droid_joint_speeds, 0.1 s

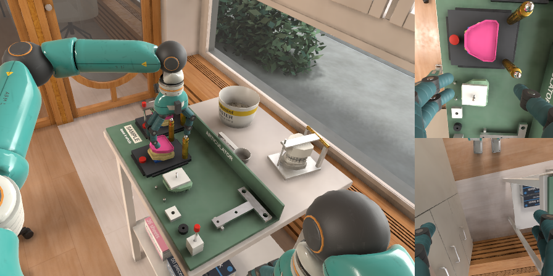R joints 123 51 -72 100 112 -97 -12, 436 -55 1080, 0 0 -100, 0 100 0, 126, tips 0 -75 146, 12 74 147, -12 74 147. L joints 96 102 -73 96 -75 90 26, 445 472 1003, 0 0 -100, 99 14 0, 79, tips 0 49 145, 12 -48 146, -12 -48 147. Torso joints 437. Camera 238 -143 1553, 35 68 -65, 91 -40 7

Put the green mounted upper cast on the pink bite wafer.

[0.00, -0.01, 0.00, 0.00, 0.00, 0.00, 0.01, 0.00, 0.000, 0.000, 0.000, 0.000, 0.000, 0.000, 0.000, 0.000, 0.000, -0.16, -0.30, 0.02, 0.27, -0.07, -0.30, 0.59, 0.36, 0.000, 0.000, 0.000, 0.000, 0.000, 0.000, 0.000, 0.000, 0.000, 0.001]
